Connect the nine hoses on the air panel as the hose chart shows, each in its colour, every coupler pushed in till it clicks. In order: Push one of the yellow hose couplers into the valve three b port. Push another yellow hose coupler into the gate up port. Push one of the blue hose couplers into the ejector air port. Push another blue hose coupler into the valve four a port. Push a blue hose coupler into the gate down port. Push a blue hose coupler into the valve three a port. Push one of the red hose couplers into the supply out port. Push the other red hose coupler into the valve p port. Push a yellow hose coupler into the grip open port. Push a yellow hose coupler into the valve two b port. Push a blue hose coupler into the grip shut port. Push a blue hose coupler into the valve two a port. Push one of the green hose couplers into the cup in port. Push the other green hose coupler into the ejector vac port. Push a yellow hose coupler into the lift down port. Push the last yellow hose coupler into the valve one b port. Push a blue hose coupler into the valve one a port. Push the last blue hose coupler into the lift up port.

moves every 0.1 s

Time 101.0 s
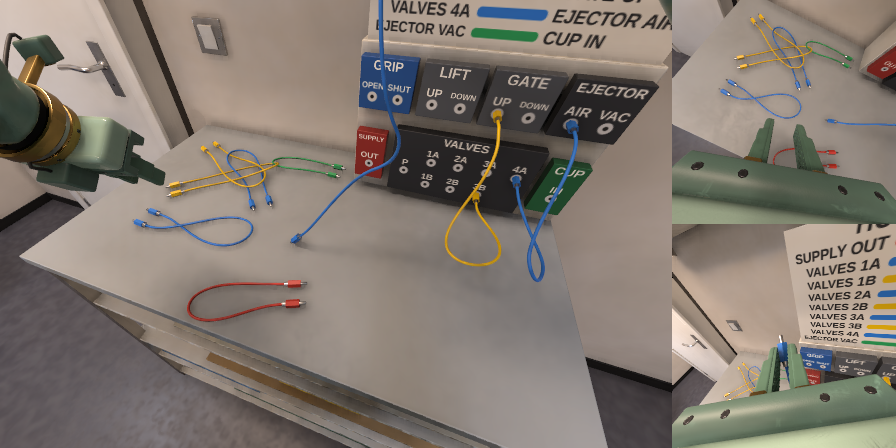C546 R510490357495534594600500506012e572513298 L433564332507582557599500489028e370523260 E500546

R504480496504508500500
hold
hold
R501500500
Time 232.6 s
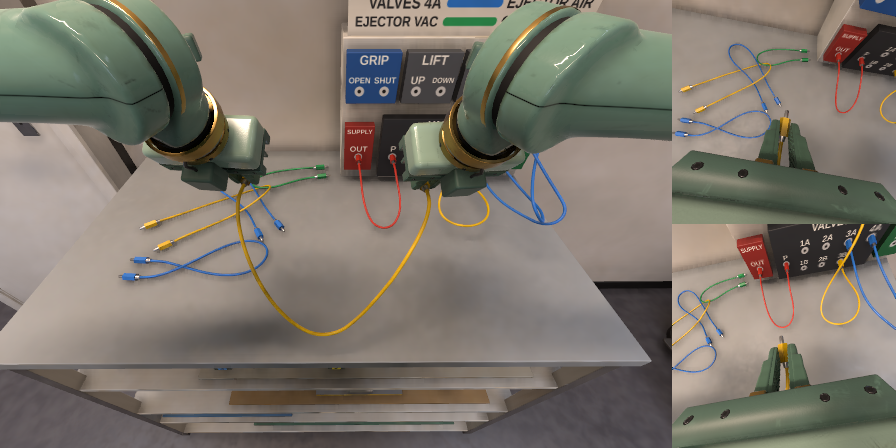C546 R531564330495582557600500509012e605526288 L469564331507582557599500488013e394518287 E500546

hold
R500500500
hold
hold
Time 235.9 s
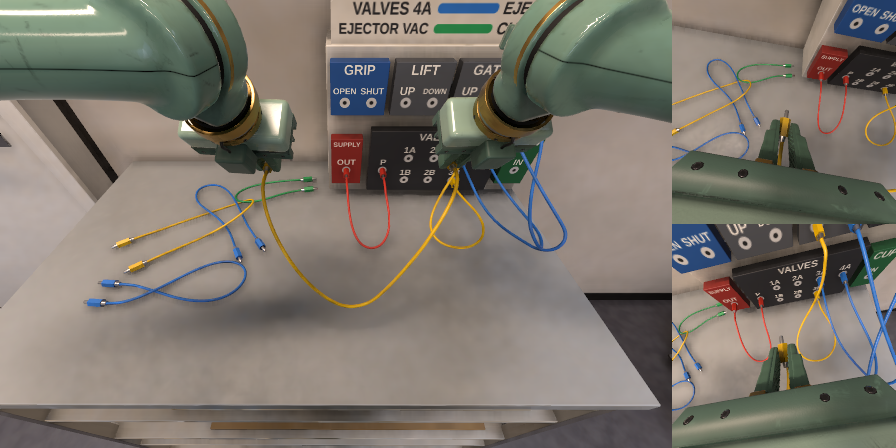C546 R545563343499582557600500503012e612530283 L478562337507582557599500488013e403517292 E500546

R534515532501504500500 L526493520
R523530530501503500500 L527493521501499500500
R510542528 L527493520
R502547527 L525493518
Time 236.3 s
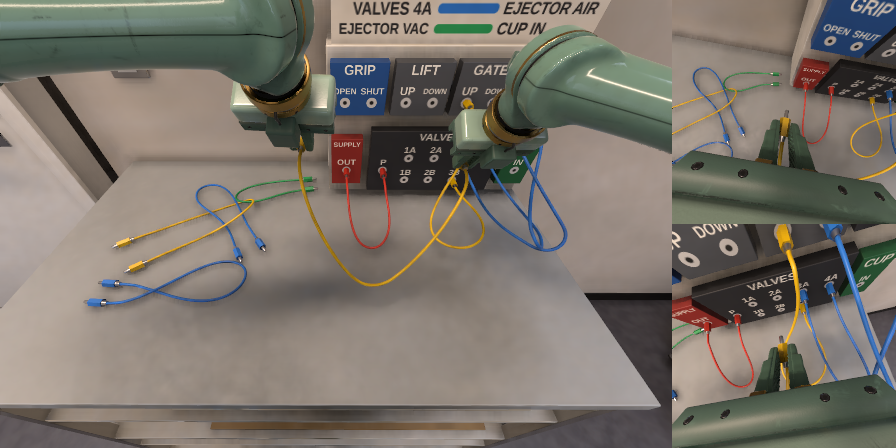C546 R556576356501583556600500498012e614540282 L490559347506582557599500490013e416516297 E500546

R499547525 L522494517
R499546525 L520494515
R499543525 L519495514
R498536524 L517495513
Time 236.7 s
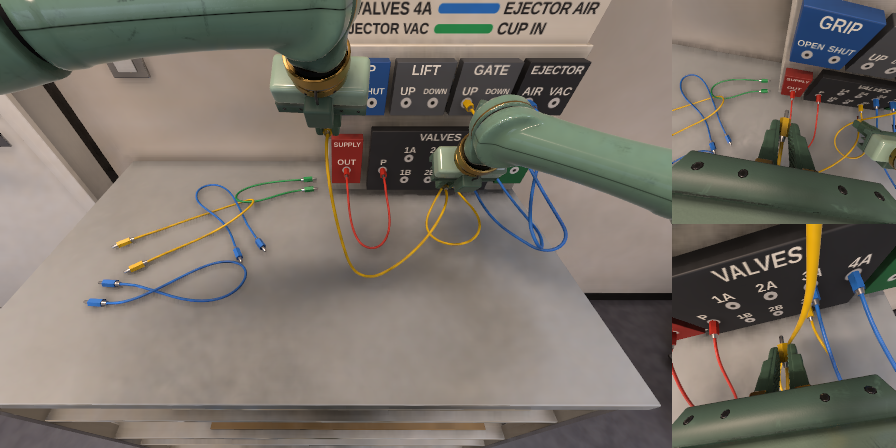C546 R556596368501582557600500498012e608551286 L499557354506582557599500489013e427516300 E500546

R498529523 L515495511
R498521521 L512496509500500500500
R498514518 L510497507
R498507510 L506498503
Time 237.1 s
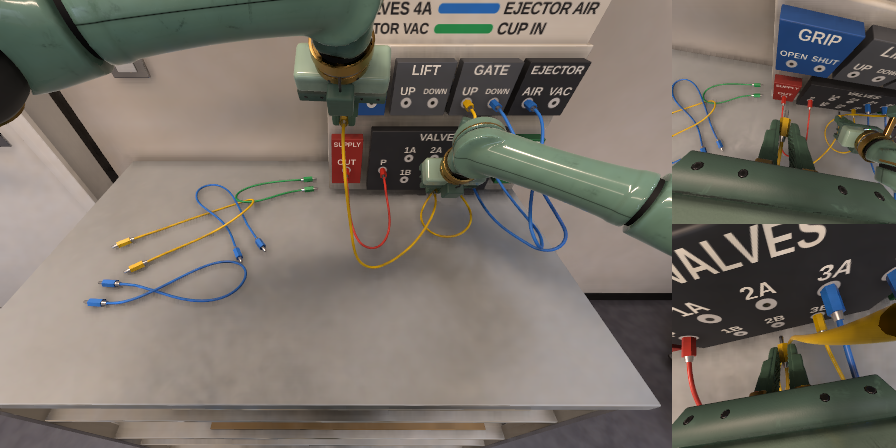C546 R556606378501582557600500498012e602556290 L505556358506582557599500490013e434516301 E500546

hold
R499499499
hold
hold
hold
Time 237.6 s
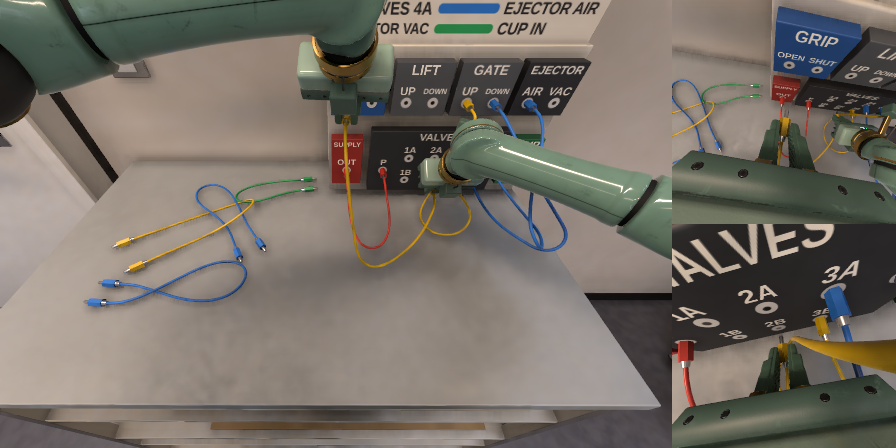C546 R556607378501582557600500498012e602557290 L505556358506582557599500489013e435516301 E500546

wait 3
R499499501
R499499504501500500500
R500499505502500500500
R500499505502500500500
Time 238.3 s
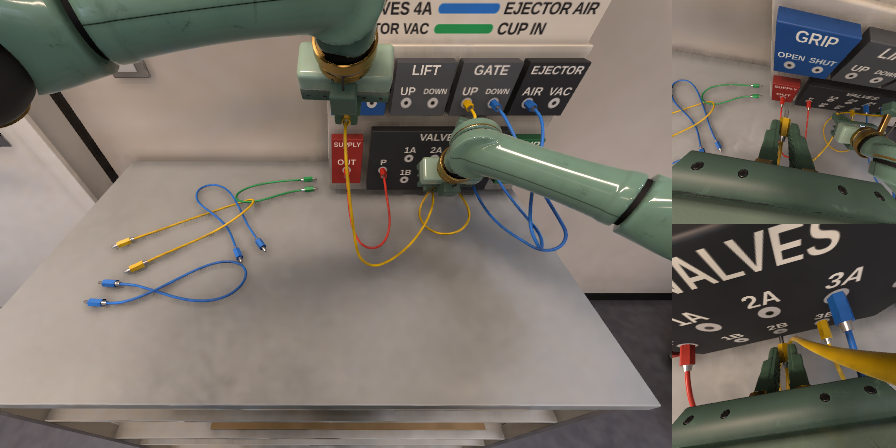C546 R556607380501581558600500498012e601557291 L505556358506582557599500490013e435516301 E500546

R500499505
R500499505
R500499505
R499499506
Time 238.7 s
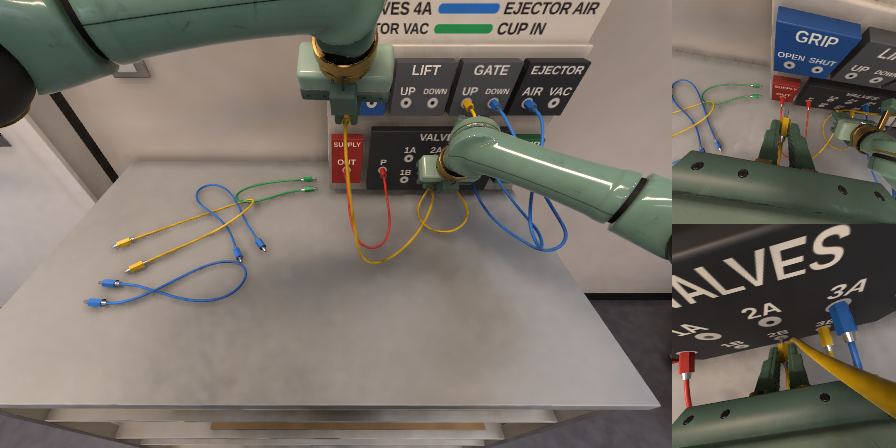C546 R556607382501581559600500498012e599557292 L505556358506582557599500490013e435516301 E500546

R499499506
R500499507
R500499508
R500499508
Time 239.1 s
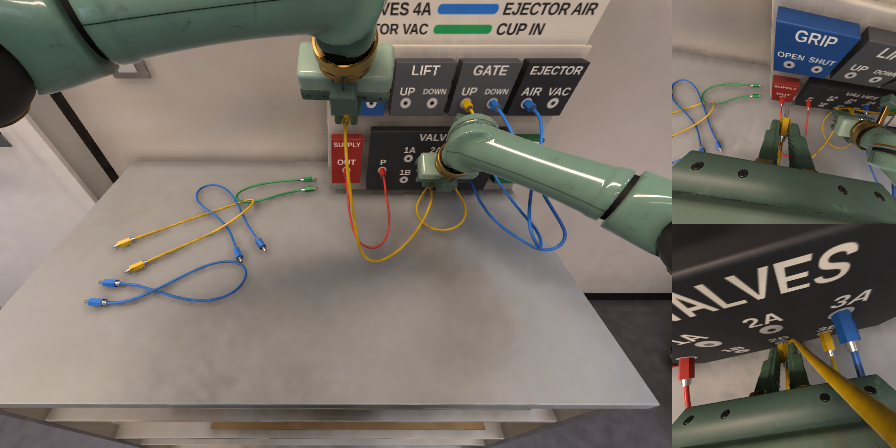C546 R556607384501581558600500499012e598557293 L505555358506582557599500490013e435516302 E500546

hold
hold
R500499504
R500499502
hold
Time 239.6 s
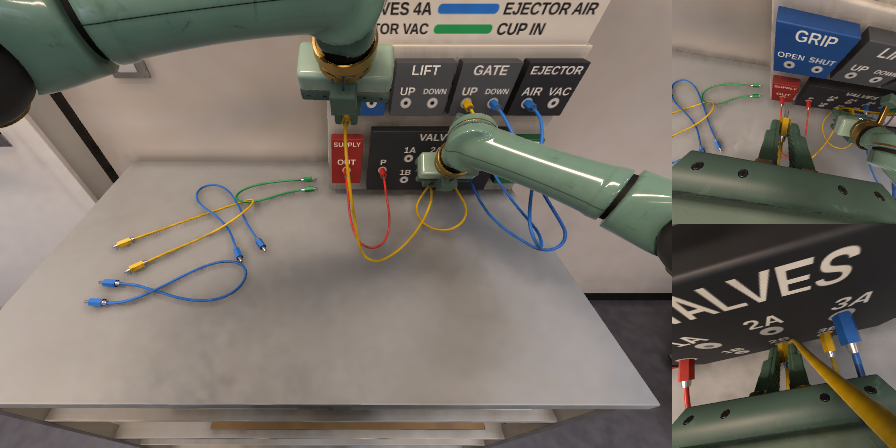C546 R556607384501581558600500498012e598557293 L505556358506582557599500489013e435516301 E500546

hold
hold
R499499504
R499499506
R499499509
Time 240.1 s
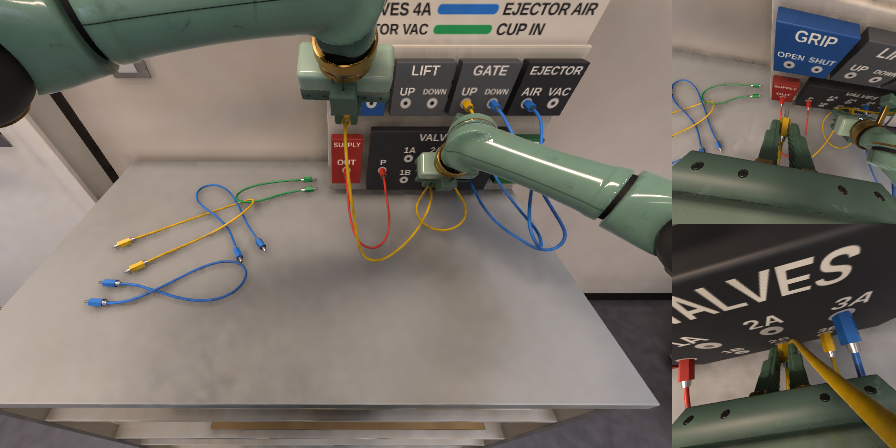C546 R556607385501582558600500498012e597557294 L505555358506582557599500490013e434517302 E500546

R500499510
hold
R500499508
R500499506
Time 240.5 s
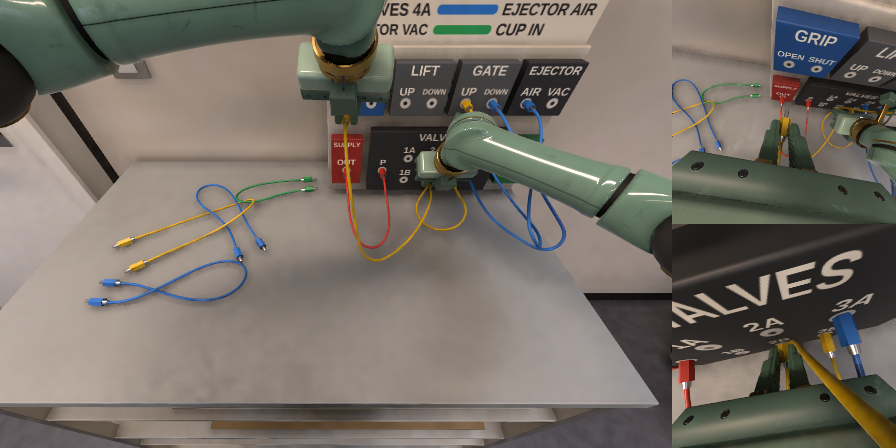C546 R556607385501582557600500498012e597557294 L505555358506582557599500489013e434517302 E500546

R500499504
R499499503
Re500497500
R499499504
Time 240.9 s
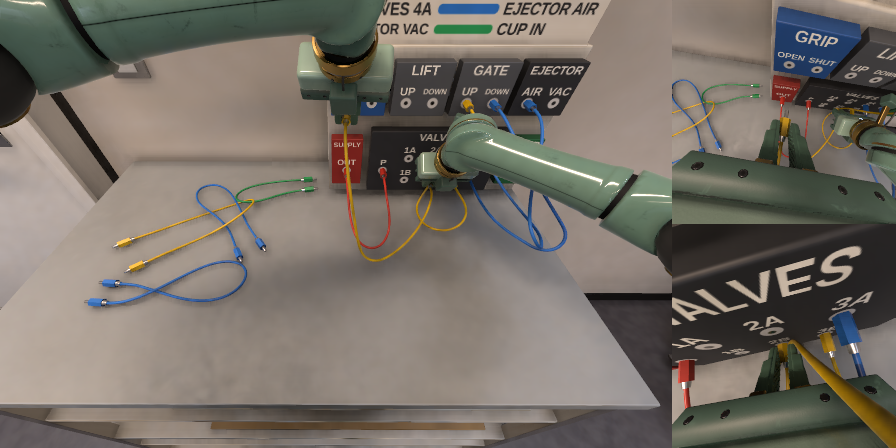C546 R556607384502581558600500498012e597557293 L505555358506582557599500489013e434516301 E500546

hold
R500500500500500500500
hold
hold
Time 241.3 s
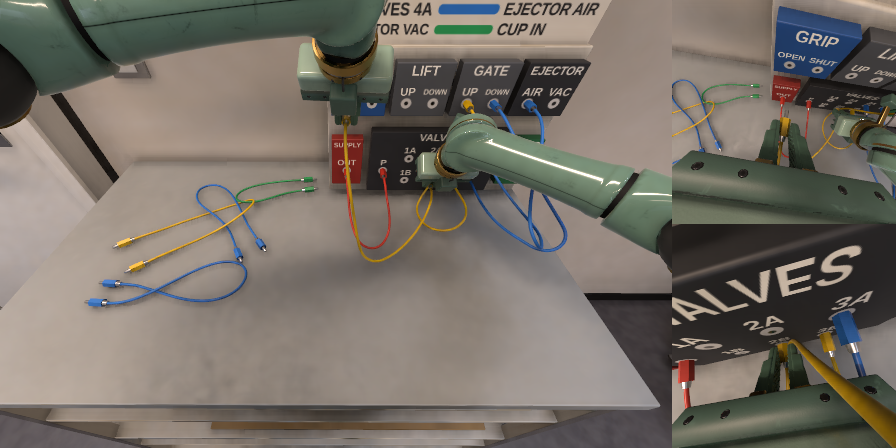C546 R556607384502581558600500497012e598556293 L505556358506582557599500489013e435517301 E500546

hold
R500500500500500500500
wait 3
R500500500500500500516
hold
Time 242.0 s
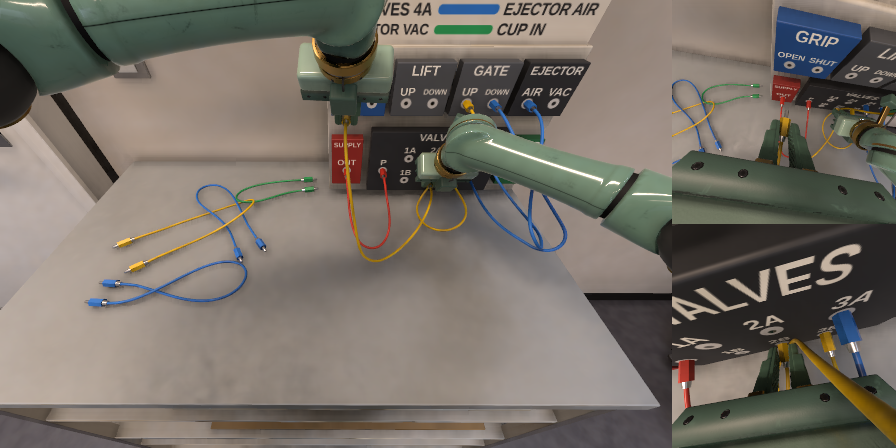C546 R556607384502581558600500497028e598557293 L505556358506582557599500489013e435517301 E500546

R501499500
R500490496501499500500 L500501503500499500500
R500476489 L500502508500498500500
R499464481 L501503511500497500500
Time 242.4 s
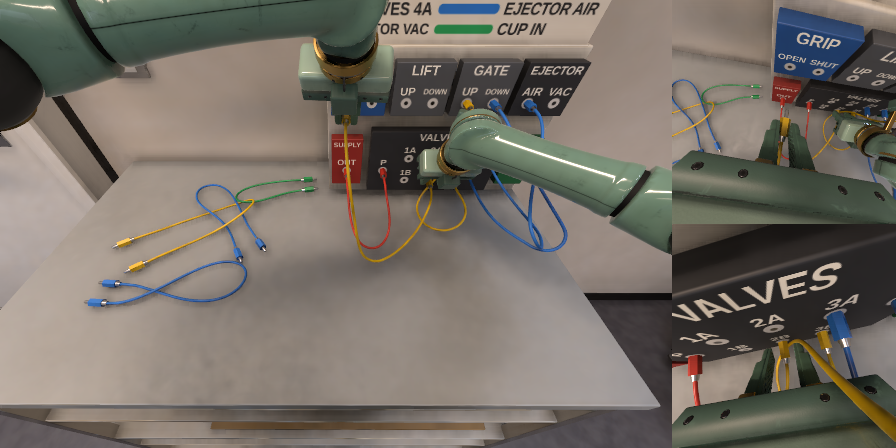C546 R556604383502581559600500498028e600555292 L505556359505582557600500491013e436517301 E500546

R499457475500499500500 L500503512500497500500
R500453471 L500503512501497500500
R500452470 L500504513
R500452470 L500504513500498500500
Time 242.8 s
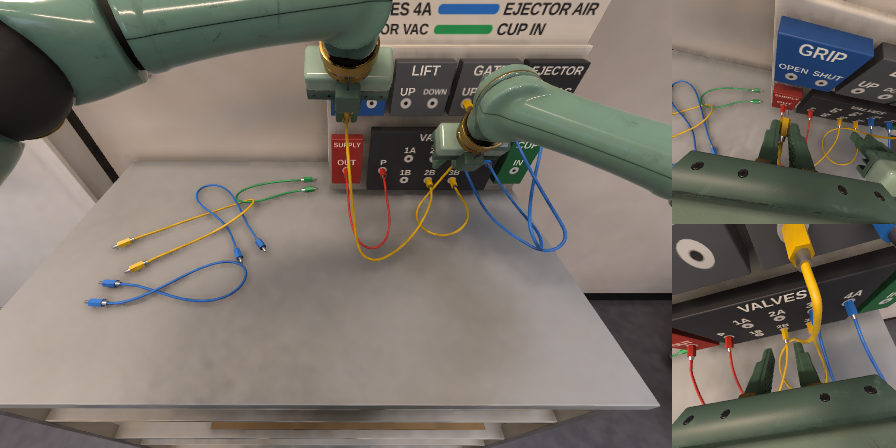C546 R556582370501580559600500499028e608546287 L506558366502582557600500495013e440520302 E500546

R500453471e512472490 L500503512500498500500
R503456468 L499502512
R506461464499498500500 L500503511501499500500
R511475460499497500500 L500503510
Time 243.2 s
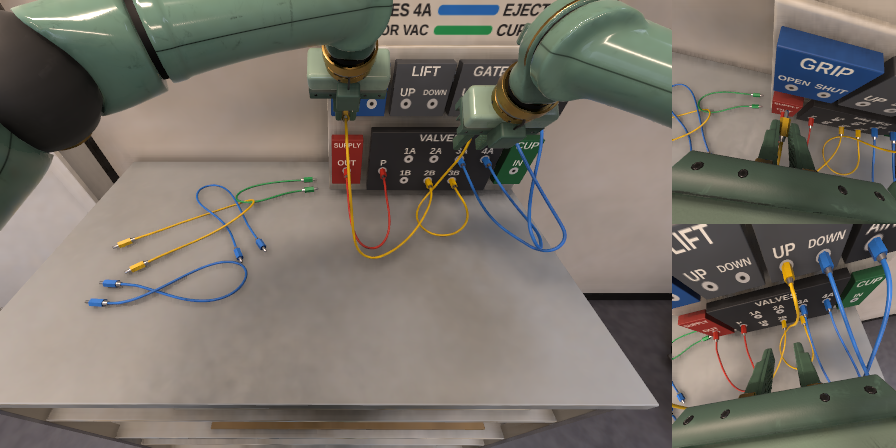C546 R557566358500580559600500499028e615535281 L506560371501582557600500497013e444522303 E500546

R515493456498496500500 L500502509
R516504456498495500500 L500501509
R515507461498496500500 L500501508
R512506468498497500500 L500501507
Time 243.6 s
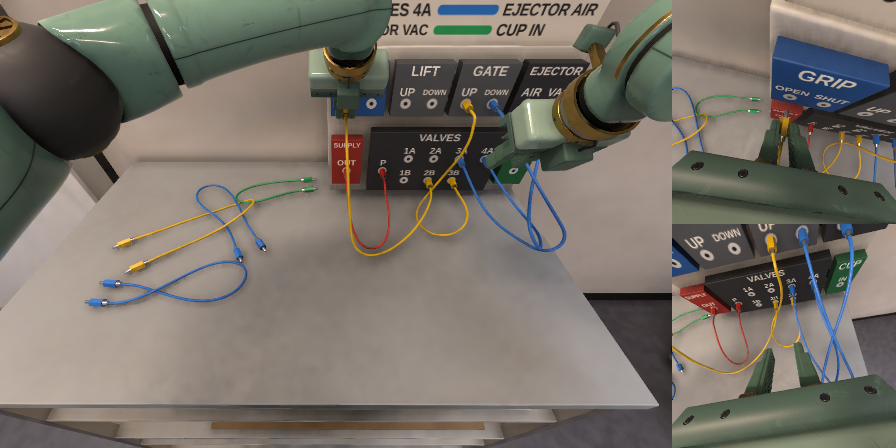C546 R564563338496581558600500506028e625536268 L506562376501582557600500498013e446524303 E500546

R509505473499497500500 L500501507500499500500
R506504482499498500500 L500501504
R503502492 L500500501
hold
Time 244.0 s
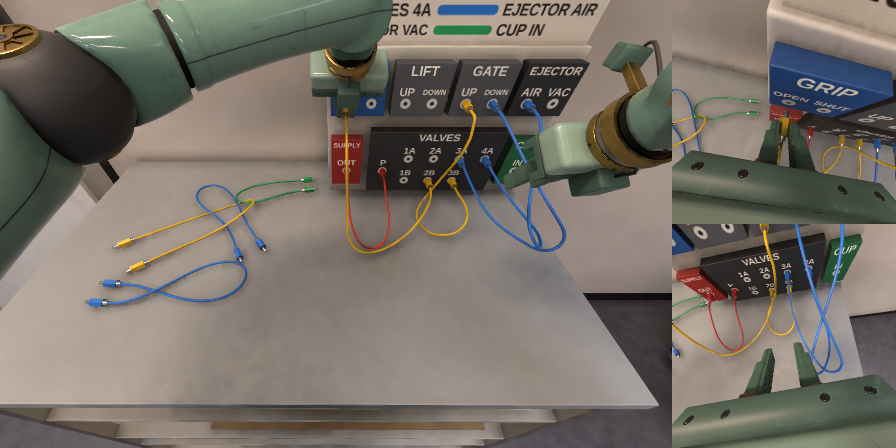C546 R566565330495582557600500509028e629537261 L506562378500582557600501499013e448525303 E500546

hold
hold
hold
L499498501
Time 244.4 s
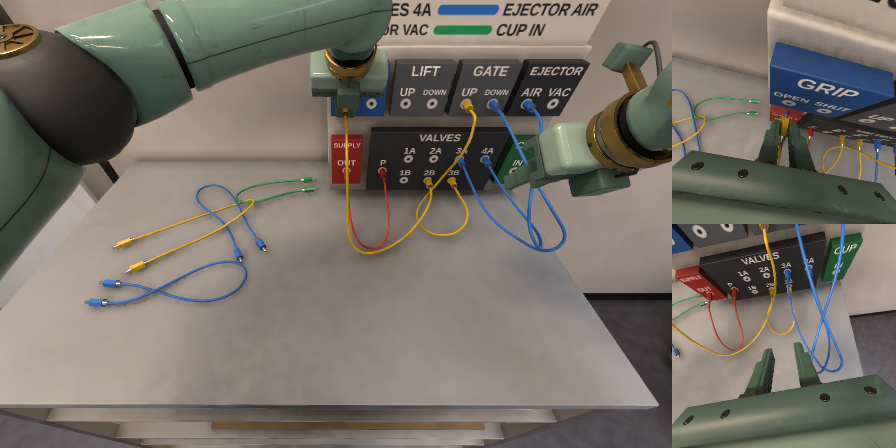C546 R566565330495582557600500509028e629537261 L506562378500582557600500499013e448525303 E500546

L499498503500501500500
L500498504
L500498505
L500498505
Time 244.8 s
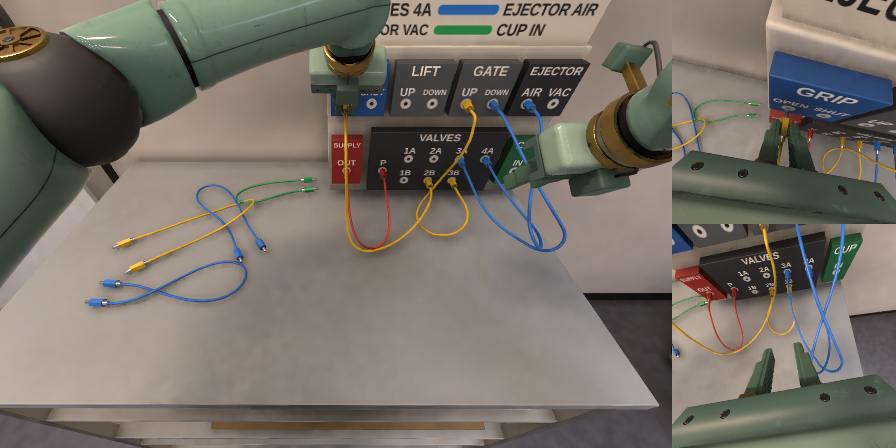C546 R566565330495582557600500509028e629537261 L506562380501582557600501498013e450525303 E500546

L500499505
L500499505
L499499505501500500500
L499499506
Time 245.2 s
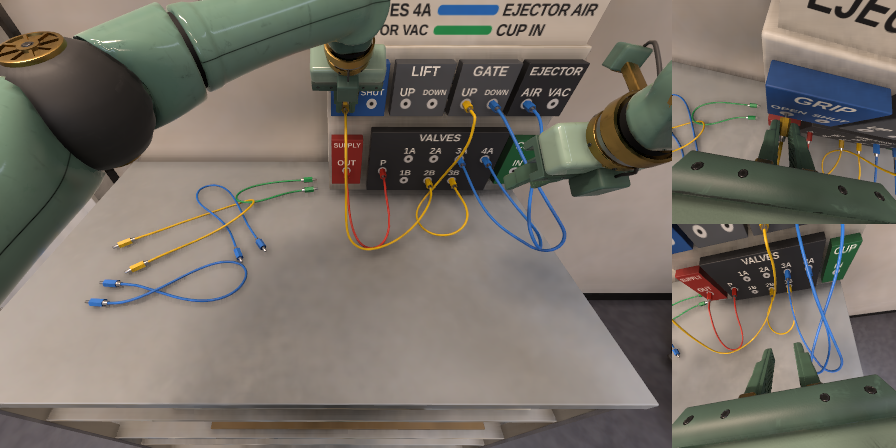C546 R566565330495582557600500509028e629537261 L506562382501582557600500497013e452526303 E500546

L499499507
L499499508
L499499508
hold
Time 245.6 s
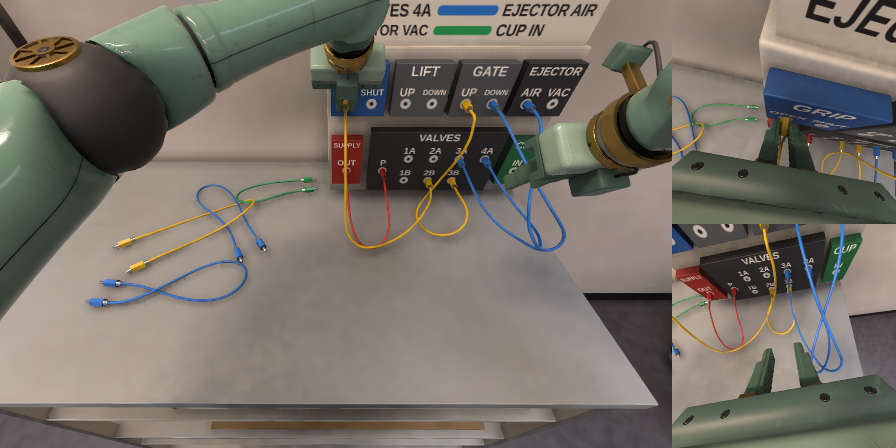C546 R566565330495582557600500509028e629537261 L506562384501583556600500498013e454526303 E500546

L499499503
L499499501
L499499500
hold
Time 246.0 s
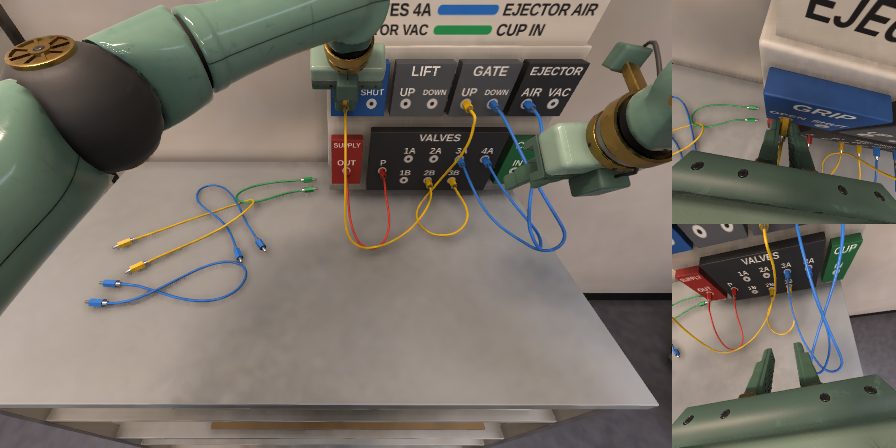C546 R566565330495582557600500509028e629537261 L506562384501582557600500498013e453526303 E500546

hold
L499499500500500500515
hold
hold
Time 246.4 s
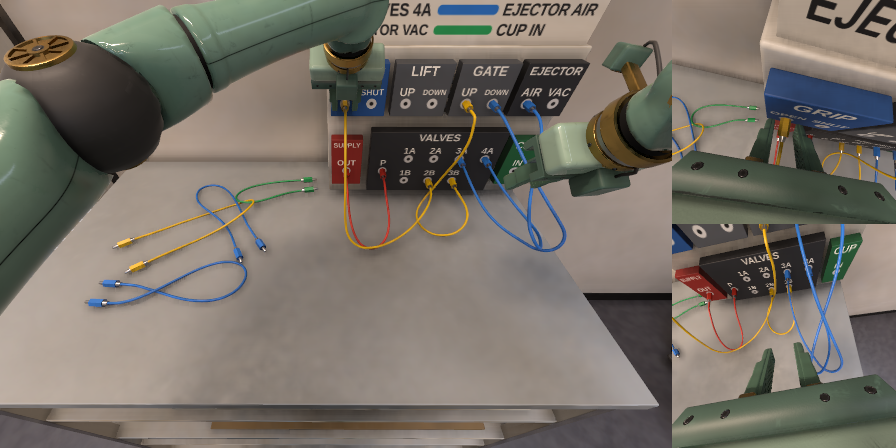C546 R566565330495582557600500509028e629537261 L506562384501582557600500497028e453526303 E500546

hold
L500497497
L497486488
L492474478
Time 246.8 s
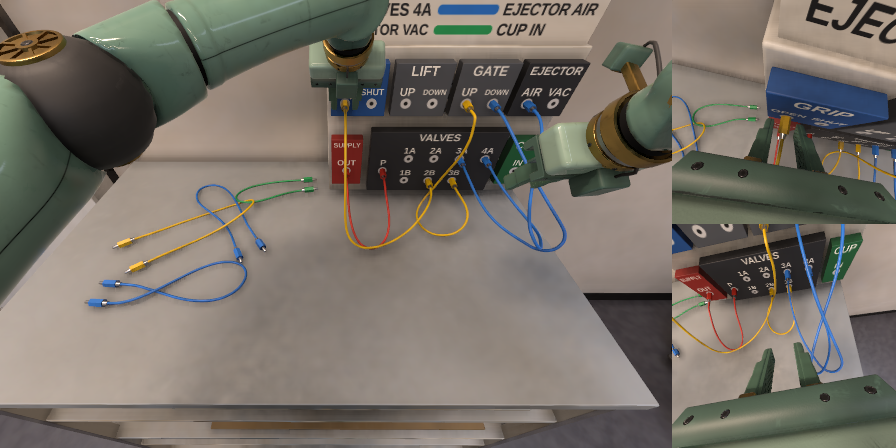C546 R566565330495582557600500509028e629537261 L505559382501582557600500498028e451525302 E500546

L481474468500501500500
L469482462e443481494
L459494462500501500500e438486491
L455505465499502500500
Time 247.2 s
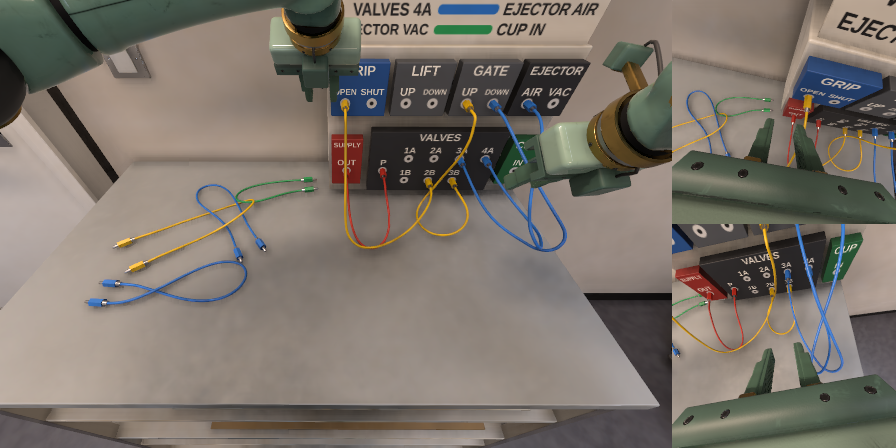C546 R566565330495582557600500509028e629537261 L495551369502581558600500496028e428517301 E500546

L453511466498502500500
L452513467498502500500
L452513467
L452513467499501501500
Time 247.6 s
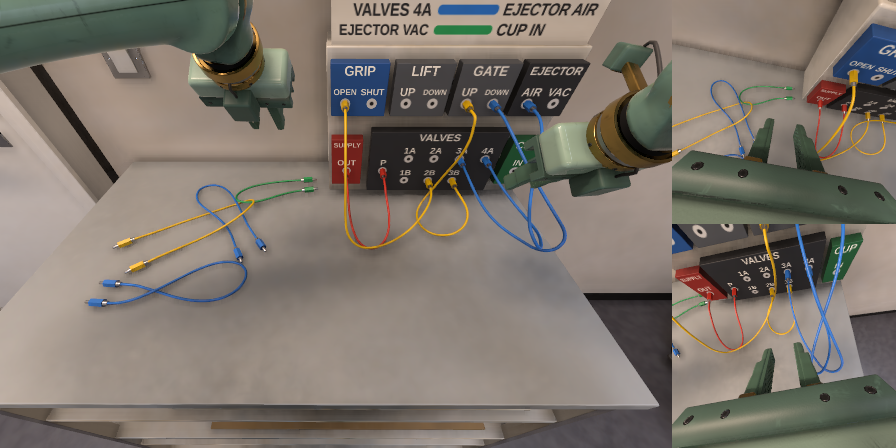C546 R566565330495582557600500509028e629537261 L475556355504581558600500493028e403519293 E500546

L452512467499502501500
L453513467
L456512469498501500500
L460511472499502500500
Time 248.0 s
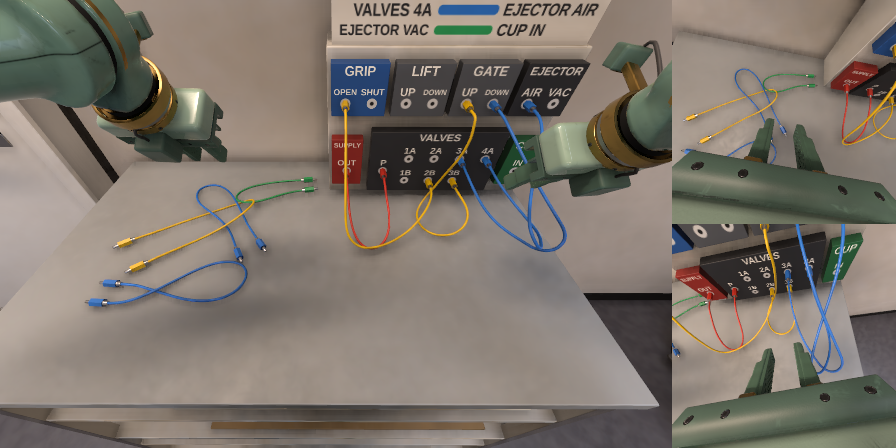C546 R566565330495582557600500509028e630537261 L452562340506582558600500490028e383525279 E500546

L465509476
L472507480499501501500
L484505489
L495502496
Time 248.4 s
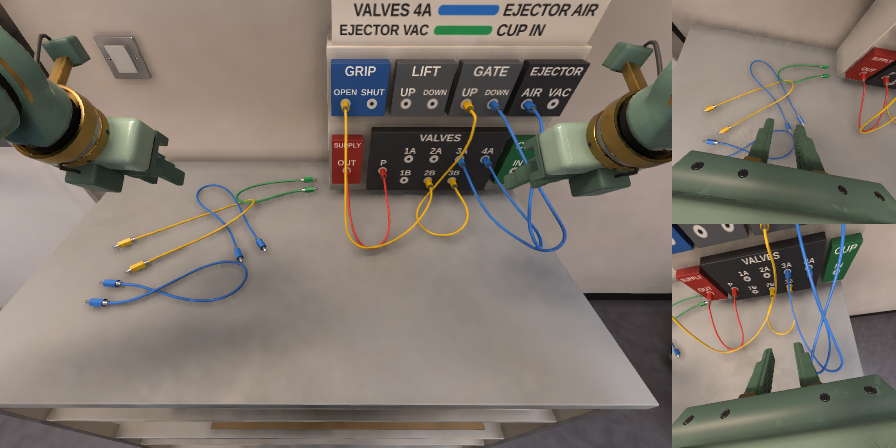C546 R566565330495582557600500509028e630537261 L440564332507582558599500488028e373530267 E500546

hold
hold
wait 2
L499500500
hold
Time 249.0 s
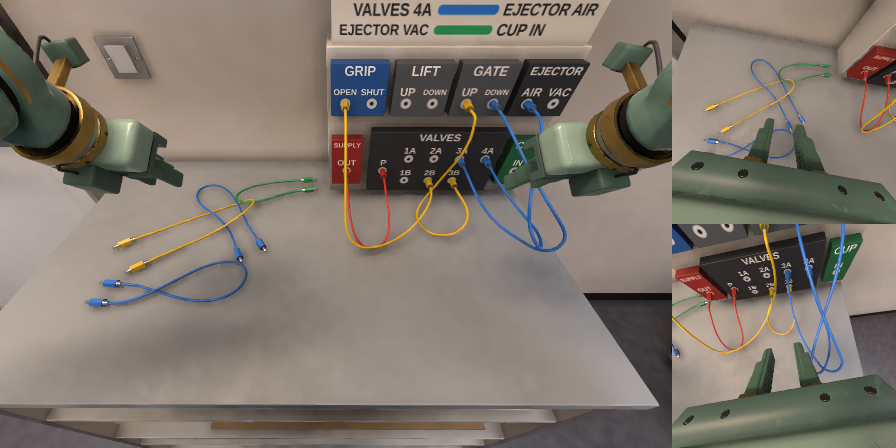C546 R566565330495582557600500509028e629537261 L440565332506582557599500488028e372530267 E500546

hold
L500499500
hold
hold
L504503503500510500500
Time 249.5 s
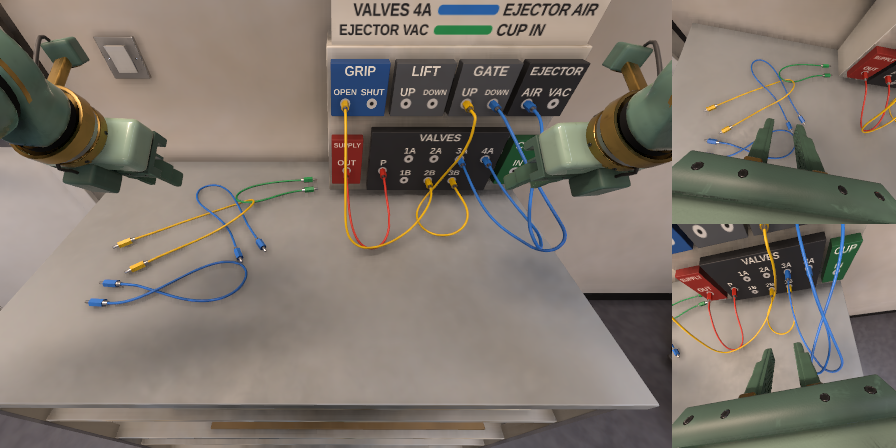C546 R566565330495582557600500509028e629537261 L440565332506582557599500489028e372530267 E500546

L508507506500520500500
L511509507499526500500
L513510507499529500500
L515509508498531501500
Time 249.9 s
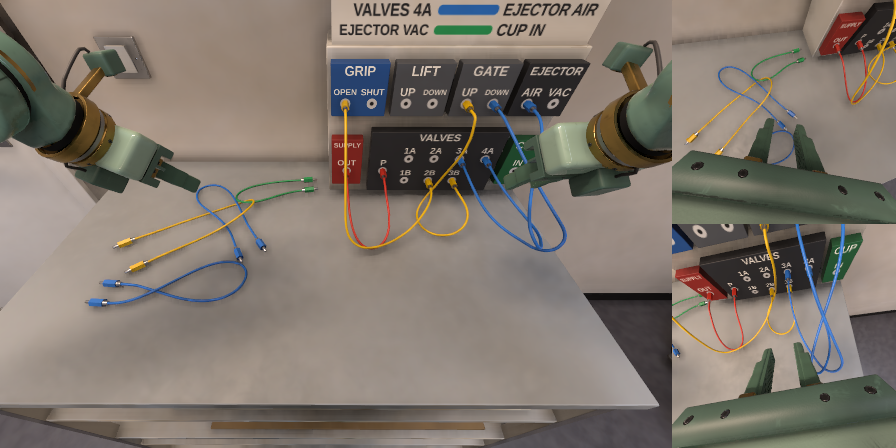C546 R566565330495582557600500509028e629537261 L445569335529583548586500448028e371535266 E500546

L517507507497532503500
L520505506496531504500
L521503506495531506500
L522501506494531509500
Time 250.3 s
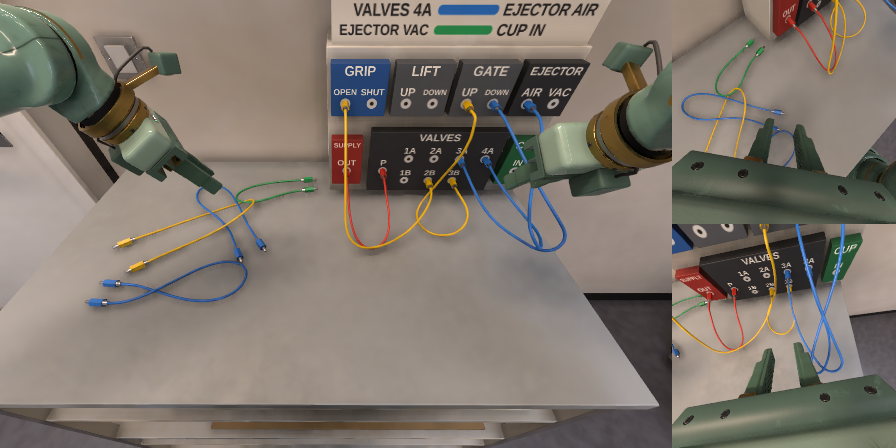C546 R566565330495582557600500509028e629537261 L454571338540588524552500414028e377536275 E500546

L524499506494531511500
L525497506496531513500
L524497507498531513500
L521500507499531512500
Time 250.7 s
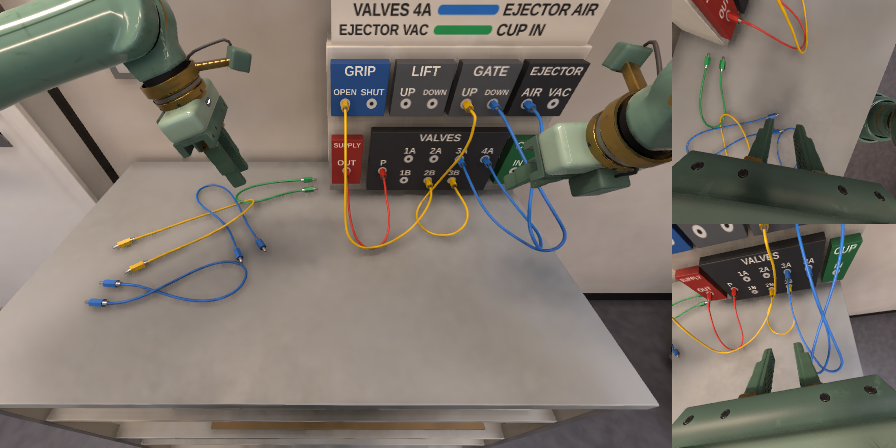C546 R566565330495582557600500509028e629537261 L464571341529596502506500400028e394532291 E500546

L517503508500531509500
L512508508500531504500
L505513508500530498500
L497521507497531492500
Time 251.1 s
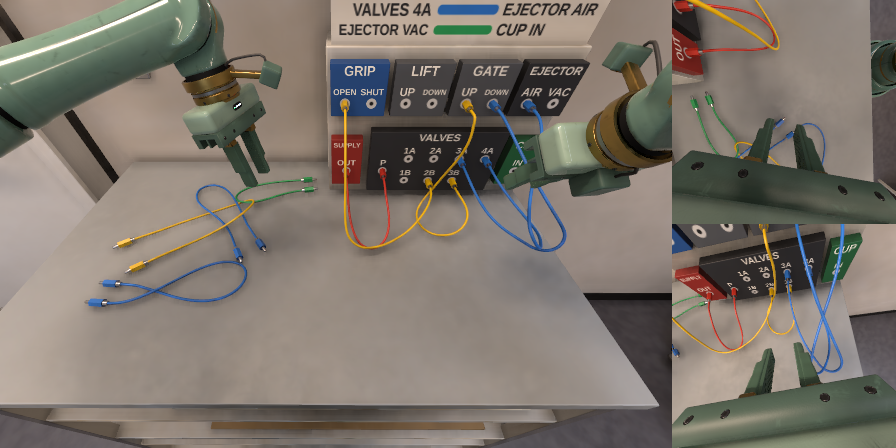C546 R566565330495582557600500509028e629537261 L469575345524596488459499409028e406535298 E500546

L491528506494531488500
L487536506491530486500
L485543505489527487500
L486548502490521490500
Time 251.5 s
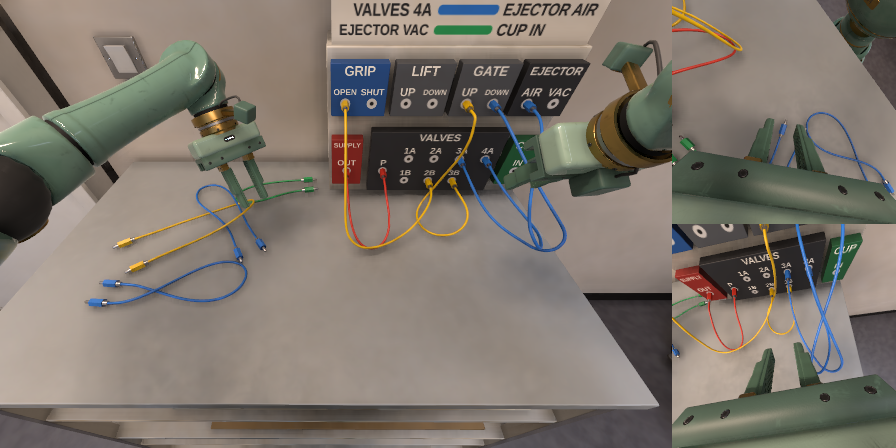C546 R566565330495582557600500509028e629537261 L463593347532586461424499435028e415548302 E500546

L489546501493513493500
L493538500496506496500
L496528499498502499500
L498515500
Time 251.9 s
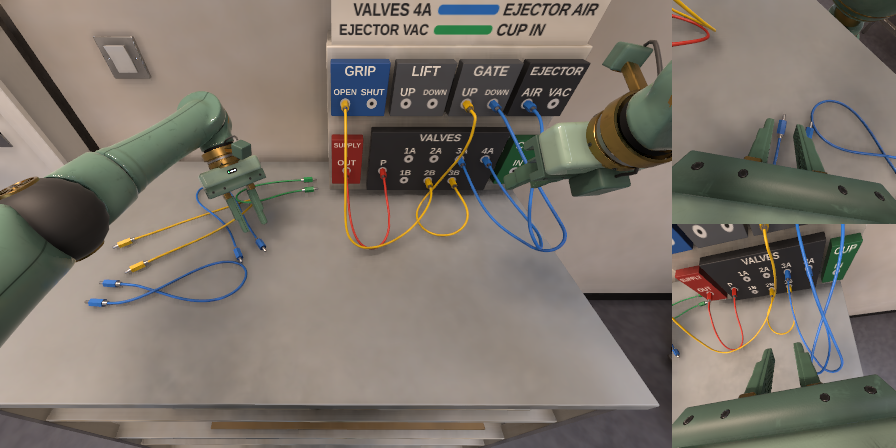C546 R566565330495582557600500509028e629537261 L460608347533581453418500442028e424556303 E500546

hold
L500500500
hold
L500500499500500500500
hold
